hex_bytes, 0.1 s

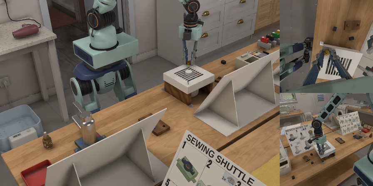R 203 794 1518, 0 100 0, 89 0 -46, 22. Base. Camera 921, -3 54 84, 100 5 0

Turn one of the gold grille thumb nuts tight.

7FF800806800800800FFF800800800
